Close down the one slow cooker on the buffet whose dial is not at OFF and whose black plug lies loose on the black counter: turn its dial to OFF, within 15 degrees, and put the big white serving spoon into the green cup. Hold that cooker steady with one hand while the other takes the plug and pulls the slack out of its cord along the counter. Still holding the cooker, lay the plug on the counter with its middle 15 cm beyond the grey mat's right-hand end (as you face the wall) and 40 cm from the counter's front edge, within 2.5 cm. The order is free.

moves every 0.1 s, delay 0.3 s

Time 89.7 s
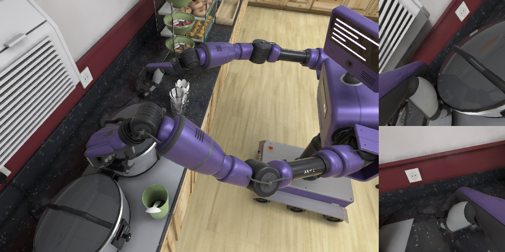C551 R434723494452571449426498567004t524577717i528634719m512579609r482575598l461574589e611690553 L425698360488597480596506473048t527470718i526370716m511422610r483425598l461427589e568687341

Rt500496500i500503500l501500500
Rt499495500i500504500l501500500
Rt501478501i500512500m500498509r500499503l502497504
Rt501461501i499519500m500499510r500496511l501498505
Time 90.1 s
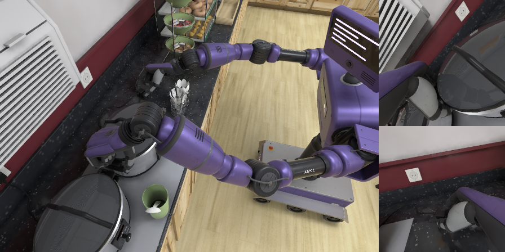C551 R434725494452571449426497567007t524575717i528636719m512579609r482575598l461574590e611691552 L425698360488597480596506473048t527470718i526370716m511422610r483425598l461427589e568687342

Rt502456500i499520500m499499510r500498507l501497509
Rt501469500i499511500m499500511r500499504l500499504
Rt501485500i499501500m499499509r500500504l500499503
Rt501495500i500496500m500500507l501500503
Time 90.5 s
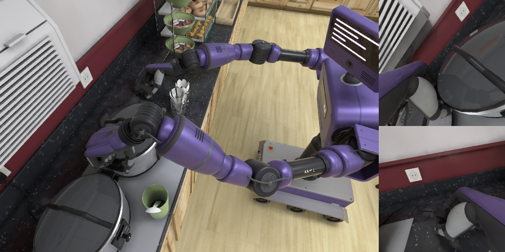C551 R434724494452571449426497567053t525538718i527656720m511577619r483572607l462571595e611691552 L425698360488597480596506473048t527470718i526370716m511422610r483425598l461427589e568687342

Ri500494500m500500503l501500503
Ri500494500m500500502r500500504l501500503
Ri500493500l501500503
Ri500493500r500500503
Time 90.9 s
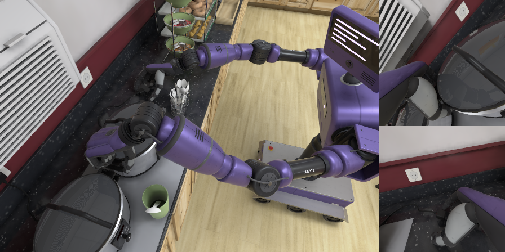C551 R434724494452571449426497567068t526523718i526657719m511576629r483572610l462570600e611691552 L425698360488597480596506473048t527470718i526370716m511422610r483425598l461427589e568687342

Ri500493500r500499502l501499502
Ri500494500r500499502
Ri500494500
hold
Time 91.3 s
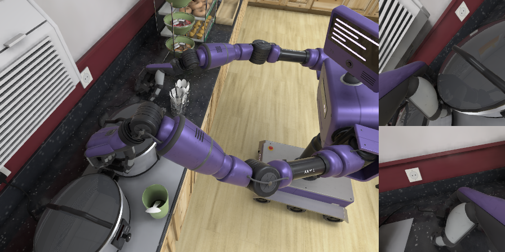C551 R434724494452571449426497567063t526523718i526648719m511576630r483572614l462570603e611691552 L425698360488597480596506473048t527470718i526370716m511422610r483425598l461427589e568687342

hold
hold
hold
hold
hold
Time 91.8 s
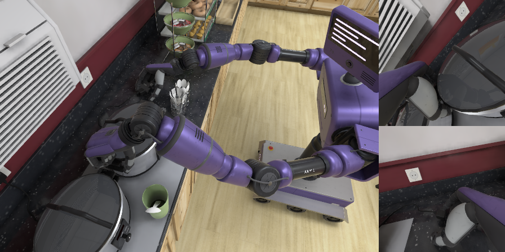C551 R434724494452571449426497567060t526523718i526641719m511576630r483571615l463569604e611691552 L425698360488597480596506473048t527470718i526370716m511422610r483425598l461427589e568687341

hold
R506498501
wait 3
R507490505
R510483509
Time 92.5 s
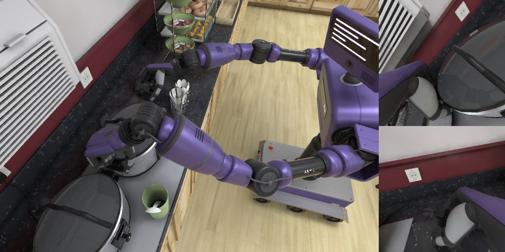C551 R434725494451571449426497567060t526523718i526641719m511576630r483571615l463569604e611691553 L425698360488597480596506473048t527470718i526370716m511422610r483425598l461427589e568687342

R512479512
R512479510 Lt500481497i502516497
R512476510501498498500e502493494 Lt500494499i501505499
R513470511502498497500e502488488 Lt500501500i500499501l500500501
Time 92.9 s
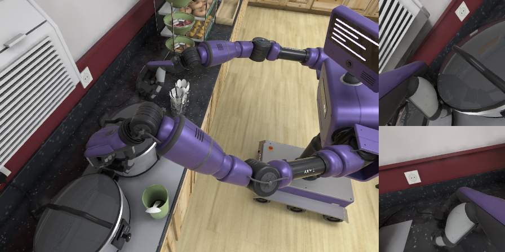C551 R436720497451571450426496567060t526523718i526641719m511576630r483571615l463569604e611689557 L425698360488597480596506473048t527470718i526370716m511422610r483425598l461427589e568687342

R515459512504497497500e502484484 Lt500502500i500498503l500500501
R518452512506496496500e502481477 Lt500503500i500497503l501500500
R520451512507496495500e503479471 Lt500503500i500496502l501500500
R521453510507496495500e504477469 L502500499t500506500i500491500m500502509r500504505l501503506
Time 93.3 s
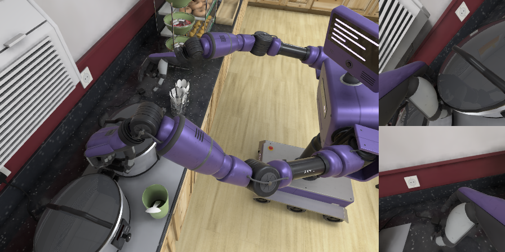C551 R440710501453573450425496566060t526523718i526641719m511576630r483571615l463569604e613683563 L425697360488597480596506473051t527473718i527369717m511422610r483425598l461427589e568687342

R524452506507496496500 L503488499501500502500t500504500i500493500m500503513r500503506l500502506
R529452504508496497500 L506473500501501504500t500492500i500506499m499501518r500504517l502504514
R533455502509496496500 L511459502499503506500t500485492i500512495
R534459500508496496500 L516455505497505506500i500512493
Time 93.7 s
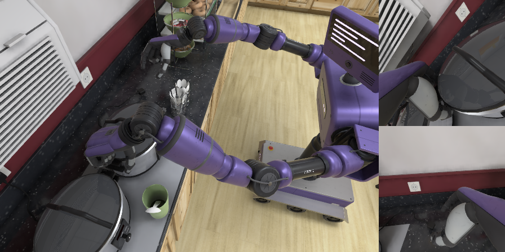C551 R449687507461581456421495560060t526523718i526641719m511576630r483571615l463569604e617667560 L425696360487597481596508473060t527478718i526360719m511424618r483428602l461430594e569687341

R533463498507495496500e502494479 L524462509493508505500t500491489i502511482m500500502e502491499
R530467498507495497500e505484478 L531471513490512503500i502511483
R523478498505496496500e507482474 L534477515488514501500t500500498i502509488
R517480499503498498500e502491476 L533480514488514499500t501497496i501503497
